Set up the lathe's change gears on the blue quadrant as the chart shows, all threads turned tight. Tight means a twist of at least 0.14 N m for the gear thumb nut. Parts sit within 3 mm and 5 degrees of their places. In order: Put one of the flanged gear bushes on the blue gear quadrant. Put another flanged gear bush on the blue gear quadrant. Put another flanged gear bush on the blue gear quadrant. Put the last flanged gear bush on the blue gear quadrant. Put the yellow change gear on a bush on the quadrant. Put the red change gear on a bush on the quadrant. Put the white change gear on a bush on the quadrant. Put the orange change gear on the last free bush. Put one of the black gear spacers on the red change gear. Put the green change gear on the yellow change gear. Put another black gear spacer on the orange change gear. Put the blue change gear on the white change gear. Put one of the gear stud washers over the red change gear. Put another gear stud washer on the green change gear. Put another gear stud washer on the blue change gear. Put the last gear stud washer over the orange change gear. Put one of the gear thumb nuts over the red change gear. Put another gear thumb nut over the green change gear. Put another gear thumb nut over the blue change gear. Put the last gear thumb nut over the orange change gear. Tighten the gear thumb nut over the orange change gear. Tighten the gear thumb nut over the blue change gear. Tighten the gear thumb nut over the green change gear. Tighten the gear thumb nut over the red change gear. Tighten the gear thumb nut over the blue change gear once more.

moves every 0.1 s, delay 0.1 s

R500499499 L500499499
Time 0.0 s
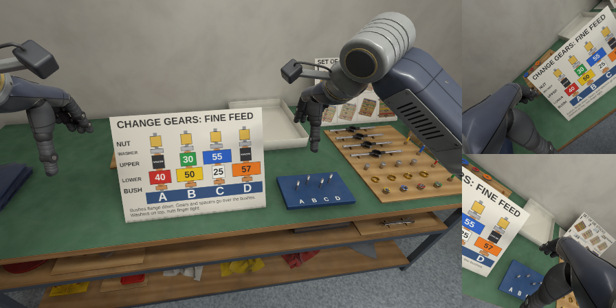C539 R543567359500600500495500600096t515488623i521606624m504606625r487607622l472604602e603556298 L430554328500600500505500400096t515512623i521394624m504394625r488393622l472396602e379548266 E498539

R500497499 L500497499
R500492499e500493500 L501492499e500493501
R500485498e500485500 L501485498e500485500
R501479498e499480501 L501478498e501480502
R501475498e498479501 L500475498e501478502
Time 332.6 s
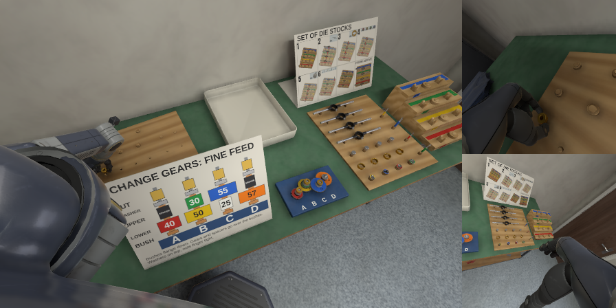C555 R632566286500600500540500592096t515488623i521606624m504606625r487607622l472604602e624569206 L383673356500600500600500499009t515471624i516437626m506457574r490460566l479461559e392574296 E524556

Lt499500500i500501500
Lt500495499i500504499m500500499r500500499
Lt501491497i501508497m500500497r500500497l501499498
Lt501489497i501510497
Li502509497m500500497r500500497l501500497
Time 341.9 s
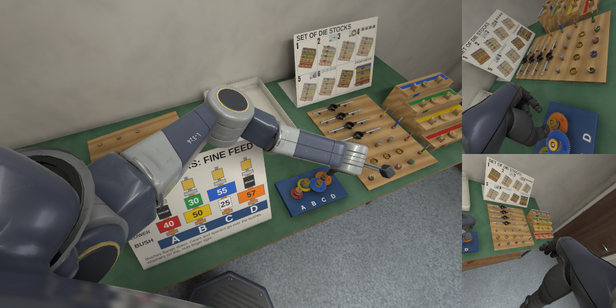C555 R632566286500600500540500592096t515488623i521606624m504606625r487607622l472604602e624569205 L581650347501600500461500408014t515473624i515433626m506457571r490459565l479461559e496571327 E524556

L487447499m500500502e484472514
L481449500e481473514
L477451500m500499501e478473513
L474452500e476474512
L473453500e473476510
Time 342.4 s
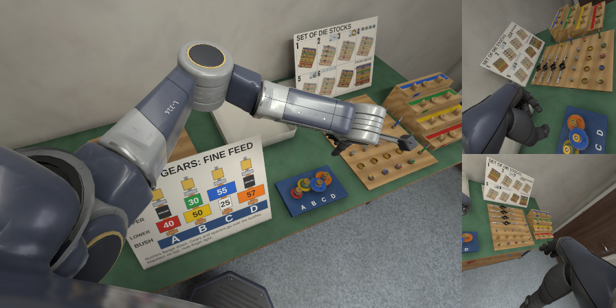C555 R632566286500600500540500592096t515488623i521606624m504606625r487607622l472604602e624569206 L574622347500600501461500408014t515473624i515433626m506457574r490460566l479461559e486555335 E524556

L471453500e473476508
L470454500e471474506
L466458501e467477505
L460463501e462481504
L455470501e457483502
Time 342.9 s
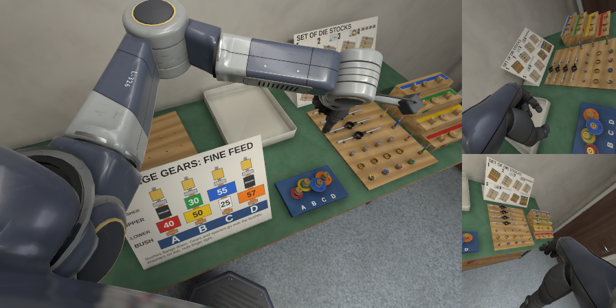C555 R632566285500600500540500592096t515488623i521606624m504606625r487607622l472604602e624569205 L558597347500600501461501408014t515473624i515433626m507456574r490460566l479461559e470541339 E524556

L450478501e454486499
L447484501e448493497
L446488501e447496493
L446491501e446498489
L446491500e446509487
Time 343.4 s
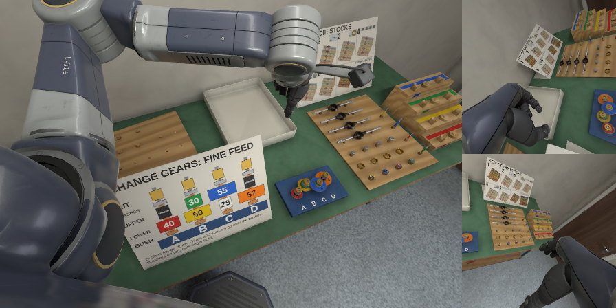C555 R632566285500600500540500592096t515488623i521606624m504606625r487607622l472604602e624569205 L532586348500600501461500408014t515473624i515433626m507456574r490460566l479461559e443535337 E524556

L446491500e447518484
L446491501e447515478
L446491502e448512472
L446491501e450510466
L450492500e456509464
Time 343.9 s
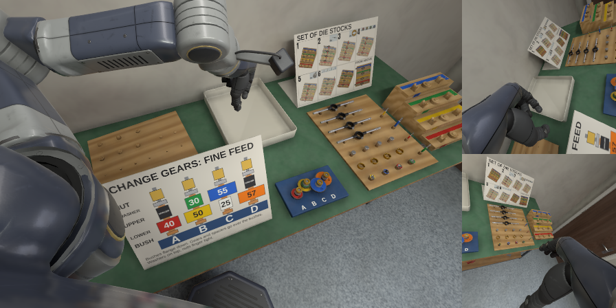C555 R632566286500600500540500592096t515488623i521606624m504606625r487607622l472604602e624569205 L503581349500600501461501408014t515473624i515433626m507456574r490460566l479461559e414541326 E524556

L455493500e464510465
L464494500
L474496500
L485497500
L494499500
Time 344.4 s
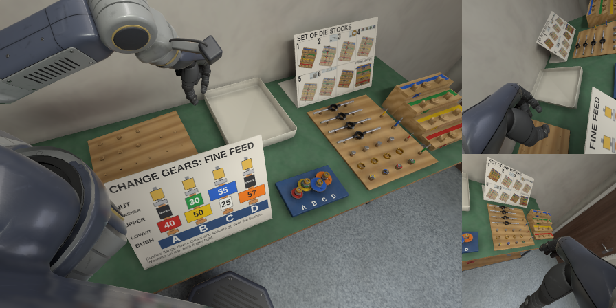C555 R632566286500600500540500592096t515488623i521606624m504606625r487607622l472604602e625569206 L481578349500600500460500408014t515473624i515433626m507456574r490460566l479461559e396546309 E524556

hold
hold
hold
hold
hold
L500500498
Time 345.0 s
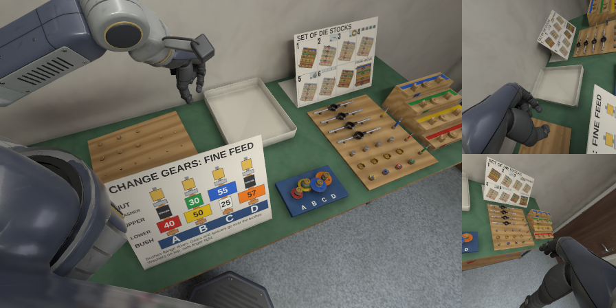C555 R632566286500600500540500592096t515488623i521606624m504606625r487607622l472604602e624569206 L480577349499600500461500408014t515473624i515433626m507456574r490460566l479461559e395547308 E524556

hold
hold
hold
B500498503
B498493510
B496485520
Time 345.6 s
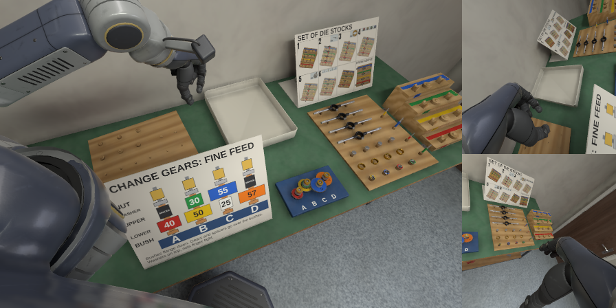C555 R632566286500600500540500592096t515488623i521606624m504606625r487607622l472604602e624569205 L480578349500600500461500408014t515473624i515433626m507456574r490460566l479461559e395547308 E524556

B495476531
B494468541
L504498496 B492461550
B491455558
B491450565
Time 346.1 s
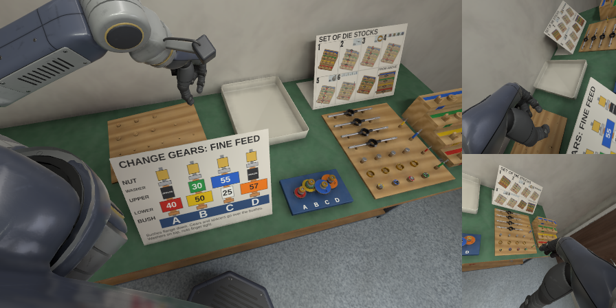C555 R632566285500600500540500592096t515488623i521606624m504606625r487607622l472604602e622569204 L480577349500600500460500408014t515473624i515433626m507456574r490460566l479461559e396547312 E524556

B491446571
B491443575
B490441577
B490440578
B490440578
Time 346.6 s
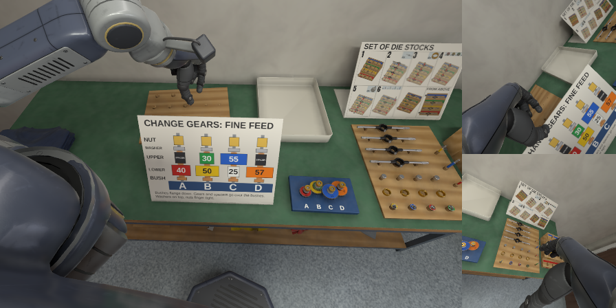C555 R632566286500600500540500592096t515488623i521606624m504606625r487607622l472604602e621569204 L480578349500600500461500408014t515473624i515433626m507456574r490460566l479461559e395547313 E524556

B491441577
B491444573
B491448568
B491453562
B492459554
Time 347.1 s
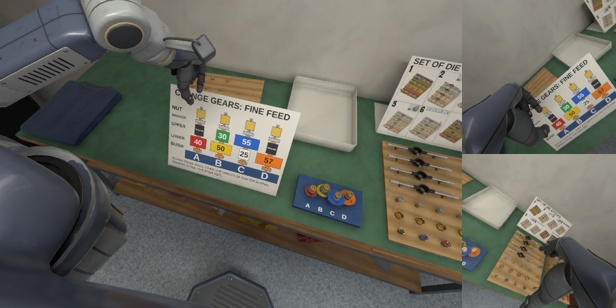C555 R632566286500600500540500592096t515488623i521606624m504606625r487607622l472604602e621569205 L480577349499600500461500408014t515473624i515433626m507456574r490460566l479461559e394547313 E524556

B494466545
B495473536
B496480527
B497488516
hold
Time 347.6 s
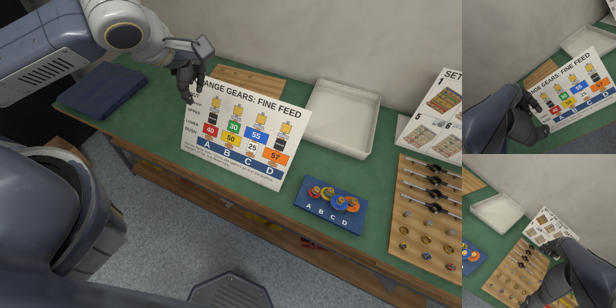C555 R632566286500600500540500592096t515488623i521606624m504606625r487607622l472604602e623568206 L480577349499600500461500408014t515473624i515433626m507456574r490460566l479461559e394547309 E524556

hold
hold
hold
hold
hold
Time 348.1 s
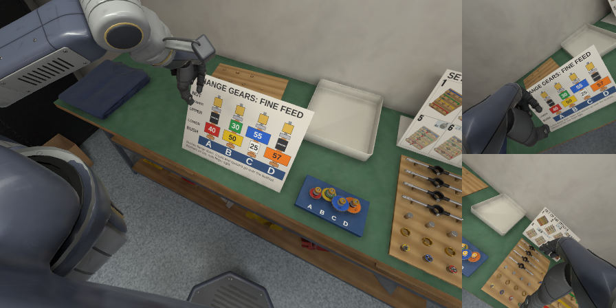C555 R632566286500600500540500592096t515488623i521606624m504606625r487607622l472604602e625569205 L480578349500600500461500408014t515473624i515433626m507456574r490460566l479461559e396547308 E524556

R500501498 L500500498
R499506499e500506501 L499506499e500506501
R499514499e500514501 L499515500e500514501
R498521500e500521500 L499522499e500521501
R499524500e499523500 L499524499e500523500
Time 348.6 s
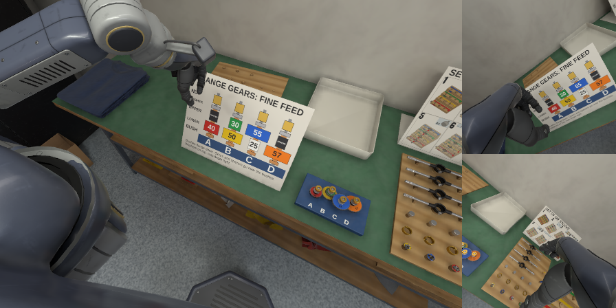C555 R632567286500600500540500592096t515488623i521606624m504606625r487607622l472604602e624568206 L480578349500600500461500408014t515473624i515433626m507456574r490460566l479461559e395546308 E524556

R500520499e500520500 L499520499e500520500
R499517498e501518501 L499517499e501519501
R499512498e502515502 L499513499e501516501
R499505499 Le501507501
hold
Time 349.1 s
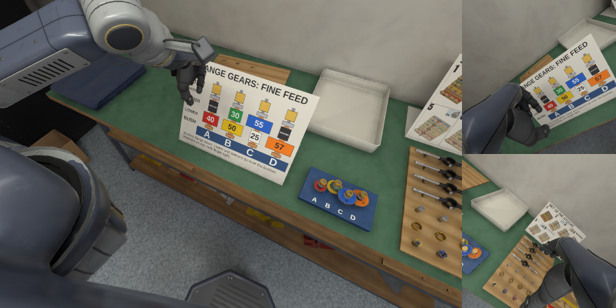C555 R632566286500600500540500592096t515488623i521606624m504606625r487607622l472604602e624568206 L480578349499600500461500408014t515473624i515433626m507456574r490460566l479461559e395546308 E524556

hold
hold
hold
E497500
E479499
E448498
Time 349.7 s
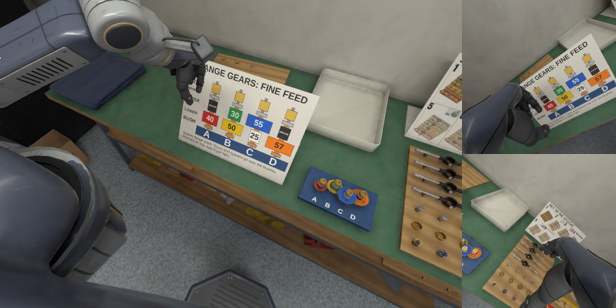C555 R632566287500600500539500592096t515488623i521606624m504606625r487607622l472604602e625569207 L479577349499600500461500408014t515473624i515433626m507456574r490460566l479461559e394547307 E523556

E416497
E393497
E388497
E402497
E433498
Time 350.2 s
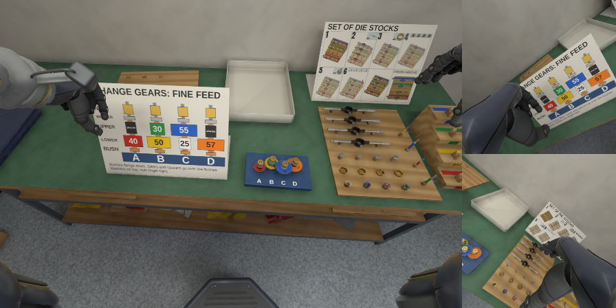C554 R593566341500600500492500600096t515488623i521606624m504606625r487607622l472604602e623569266 L429578326499600500508500400014t515473624i515433626m507456574r490460566l479461559e373547250 E496555

hold
hold
hold
hold
hold
hold
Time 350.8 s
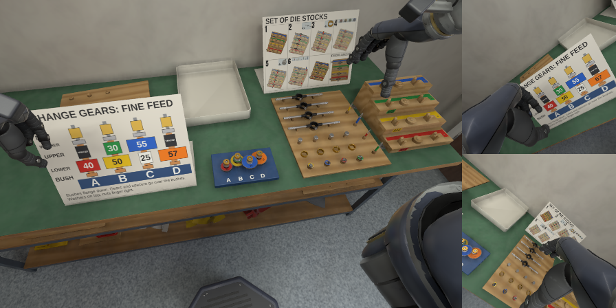C554 R573566355500600500475500597096t515488623i521606624m504606625r487607622l472604602e616569287 L414578312499600500525500403014t515473624i515433626m507456574r490460566l479461559e372547227 E486554

hold
Rm500497500
Ri498500500m500480498r500487501l500497502
Ri496500500m500453483r500460494l502476507
Ri495500500m502445459r502440468l506444494
Rm503463455r503451451l507441464
Ri498500500m502487469r502478455l504465454
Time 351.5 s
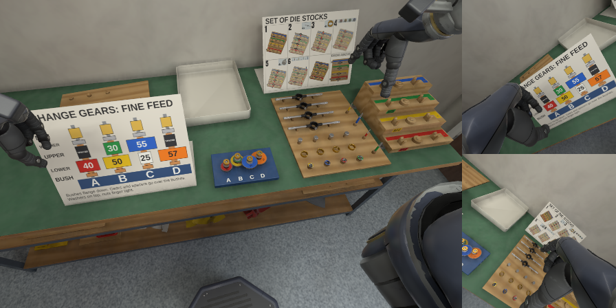C554 R573566355500600500475500597074t515488623i516605624m505549595r488550601l476558604e616569287 L414578312499600500525500403014t515473624i515433626m507456574r490460566l479461559e372547227 E486554

Rr501496477l501493469
Rl500501487
Rt500501500i500498500r500501497
R498503499500497500500t500510501i500490501
R495507499500492500500t500514501i500487501
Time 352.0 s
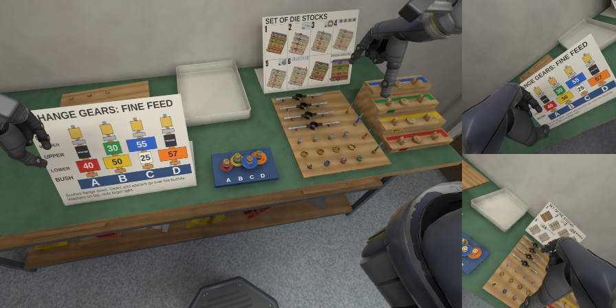C554 R573567355500600500475500597069t515489623i515603624m506544575r490540566l478539560e616569287 L414578312499600500525500403014t515473624i515433626m507456574r490460566l479461559e372547227 E486554

R491513500500489500500t500515501i500485501
R487518501500488500500t500513500i500486500
R483524502500487500500t500513500i500487500
R480529502500486500500t500513500i500488500
R478532503500485500500t500511500i500488500e491521501
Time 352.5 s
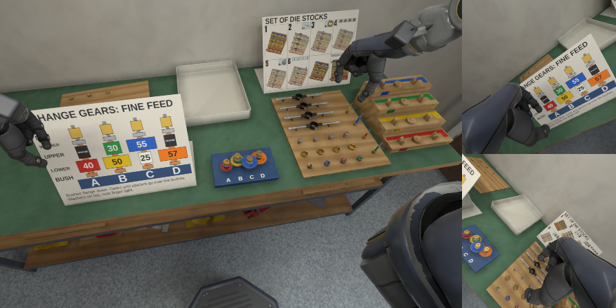C554 R566577356501600500454501589035t515512624i515580625m506544575r490541566l478539560e613576288 L414578312499600500525500403014t515473624i515433626m507456574r490460566l479461559e372547227 E486554

R478532503501484500500t500509500i500489500e491520500
R479531502501483501500t500509500i500495500e490519501
R479531502500483501500t500499500
R478531503500483500500t501511498i501486497m500500498r500500499l500501498
R478532503500482500500t500503500i500498500m499500500r500499500l500500499
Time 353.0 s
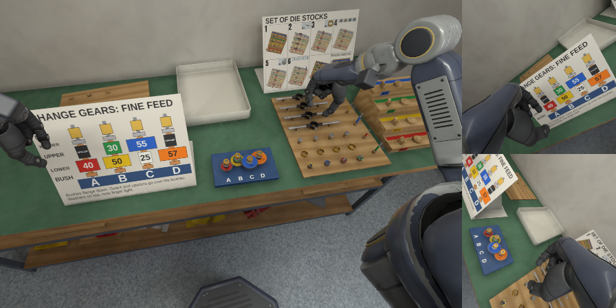C554 R554594358500600500429500570018t515523624i516568625m506544574r490541566l478539560e608587289 L414578312499600500525500403014t515473624i515433626m507456574r490460566l479461559e372547227 E486554

R479532503500482500500t501512498i501491498m500500499r500500499l501500499
R478531502501483500500t499498500i499506501m500500501r500500501l501500501
R478531502501483501500t499497501e489509506
R479532502500483501500t499495501
R479532503500484500500
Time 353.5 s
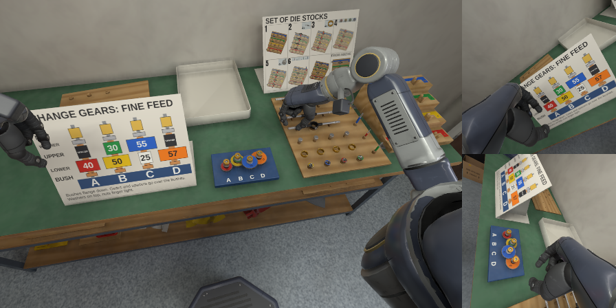C554 R542612360500600500410500543012t515527624i515566625m506544574r490540566l479539560e601594291 L414578312499600500525500403014t515473624i515433626m507456574r490460566l479461559e372547227 E486554

R478531503500484500500
R479531503501485500500
R479531502501486500500
R480529502500486500500
R482525502500487500500e488500512
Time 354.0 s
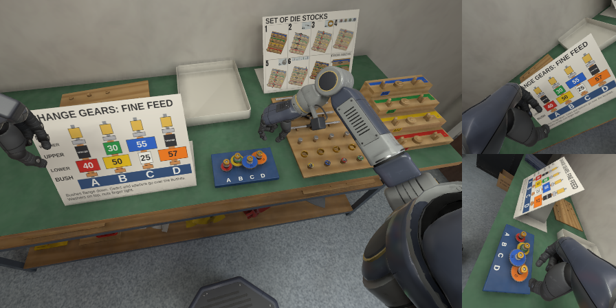C554 R530630362500600500401500515014t515527624i515567625m506544574r490540566l479539560e593598297 L414578312499600500525500403014t515473624i515433626m507456574r490460566l479461559e372547227 E486554

R487519501501490500500e491499510
R492514501501493500500
R495507500500496501500
R498502499
hold
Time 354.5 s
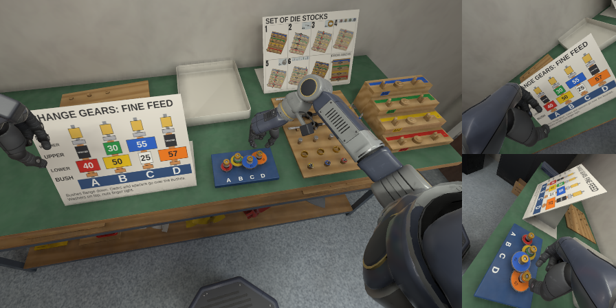C554 R524638363500600500400500500014t515527624i515567625m506544574r490540566l479539560e589599301 L414578312500600500525500403014t515473624i515433626m507456574r490460566l479461559e372547227 E486554

R501499499
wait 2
R501499499500486500500
R500499499500472500500
R500499499500468500500
R500500499500469500500
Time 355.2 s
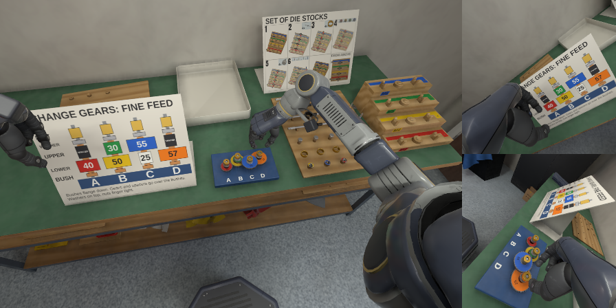C554 R524638363500600500402500480014t515527624i515567625m506544574r490540566l479539560e586596306 L414578312499600500525500403014t515473624i515433626m507456574r490460566l479461559e372547227 E486554

R500500499500469500500e482480526
R500499499500469500500
R501502499500476500500
R501505499500484500500
R501508499501486500500
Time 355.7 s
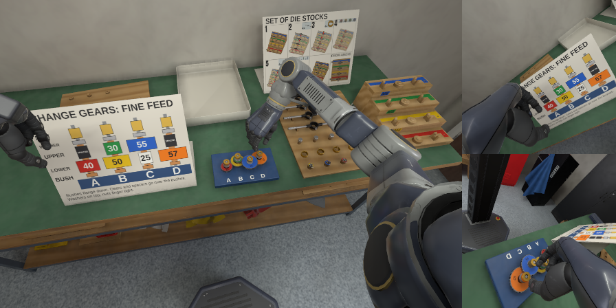C554 R525638363500600500427500432014t515527624i515567625m506544574r490540566l479539560e577587318 L414578312499600500525500403014t515473624i515433626m507456574r490460566l479461559e372547227 E486554

R501510499501485500500
R501513499500484500500
R501514499500483500500
R501513499500484499500
R501510499500485499500
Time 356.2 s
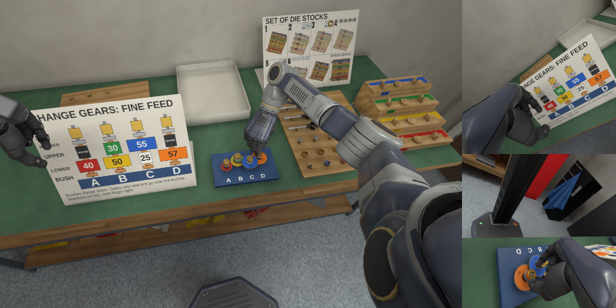C554 R525645363499600500450500413014t515527624i515567625m506544574r490540566l479539560e569585322 L414578312499600500525500403014t515473624i515433626m507456574r490460566l479461559e372547227 E486554

R501507499500486500500
R500505499500488500500
R500503499501493500500
hold
R501499498
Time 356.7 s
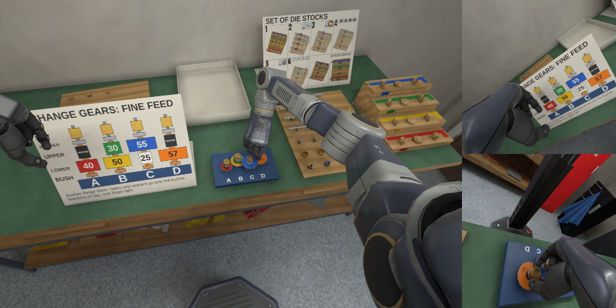C554 R525649363500600500471500404014t515527624i515567625m506544574r490540566l479539560e563584324 L414578312500600500525500403014t515473624i515433626m507456574r490460566l479461559e372547227 E486554

hold
hold
Rt500504500i500497500
Rt500505500i500496500
Rt500505500
Rt500499500i500496500
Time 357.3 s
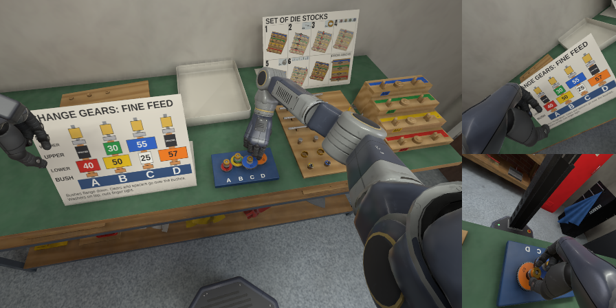C554 R525649363500600500471500404010t515529624i515565625m506544574r490540566l479539560e563584324 L414578312500600500525500403014t515473624i515433626m507456574r490460566l479461559e372547227 E486554

Ri500496500
Ri500498500
Rt500505499i500497499r500500499l500500499
Rt501510498i501493498m500500497r500500497l500500498
R501500499500502500500t501513497i502490497l500500497
R501500499500514500500m500500497r500500497e509502498
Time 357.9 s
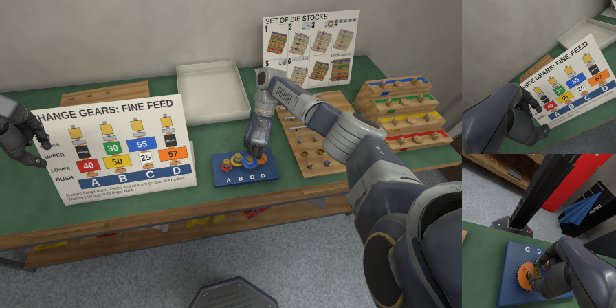C554 R525649363500600500471500404007t515531624i515561625m506544573r490540564l479539558e563584324 L414578312500600500525500403014t515473624i515433626m507456574r490460566l479461559e372547227 E486554

R501500499500528500500i501489496m500500497r500500497l501501497
R501500499500540500500m500500497r500500497
R501500499500549500500t502511497i501490497m500500497r500500497l501501498e538523471
R501500500500553500500m500500497r500500497l500500498
R501500500500553501500
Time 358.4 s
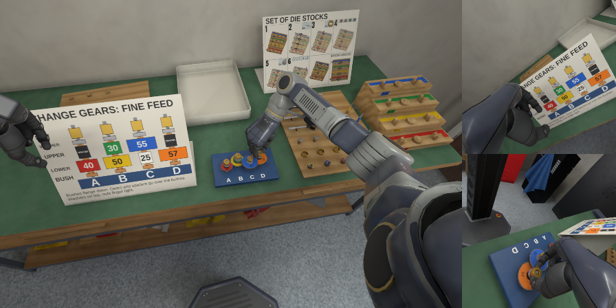C554 R525649363501600500418501443006t514531624i515561625m506544568r490540560l479540554e576591316 L414578312500600500525500403014t515473624i515433626m507456574r490460566l479461559e372547227 E486554

R501500500501553500500i502489496m500500497r500501497l500500498e525528455
R501500500501553500500
R501501500500553500500i502489497m500500497l500501498
R501501500500553500500
R501500500500553500500m500501498r499502499l500501499
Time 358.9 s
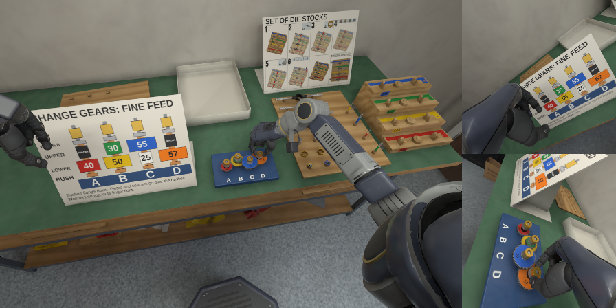C554 R525649364501600500408501539006t515532624i516562625m506544564r490541557l478541551e588606293 L414578312500600500525500403014t515473624i515433626m507456574r490460566l479461559e372547227 E486554

R500500500500553500500
R500501500500553500500e473524478
R501501499500553499500
R501501499500554499500
R501501499500554499500e473504514
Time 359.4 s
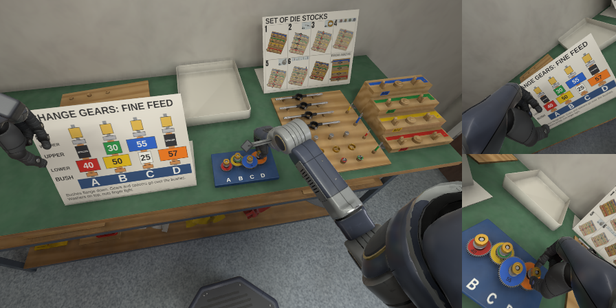C554 R525649364499600500482500598007t515531624i516561625m507545562r490543556l478542551e576619278 L414578312500600500525500403014t515473624i515433626m507456574r490460566l479461559e372547227 E486554

R501501499500553499500
R501501499499553498500
R501501499499554499500
R501500499500551499500e473485541
R501500499500535499500
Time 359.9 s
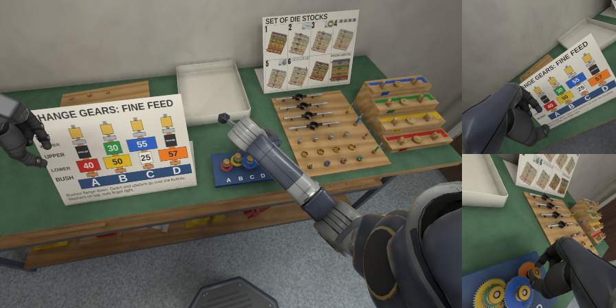C554 R525649364499600501573500568007t514531624i516561625m507545562r490543556l478542551e562619290 L414578312500600500525500403014t515473624i515433626m507456574r490460566l479461559e372547227 E486554

R501500499499519499500
R501500499499512500500t504512497
R501500499499510500500
R501500499499510500500
R500500499499510500500
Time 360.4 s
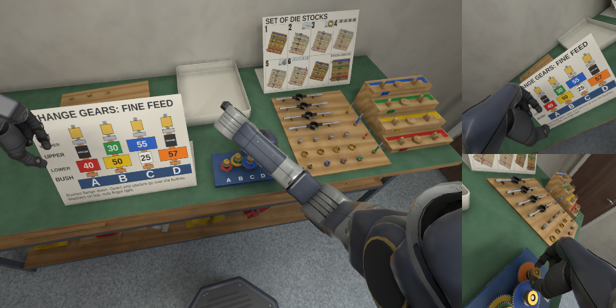C554 R525649364500600500592500539007t515531624i516561625m507545562r490543556l478542551e555615299 L414578312500600500525500403014t515473624i515433626m507456574r490460566l479461559e372547227 E486554

R500500499500510500500
R501500499500509500500
R500499500500509500500e488499502
R499499501501510500500e474505493
R501500500500512500500e463507486
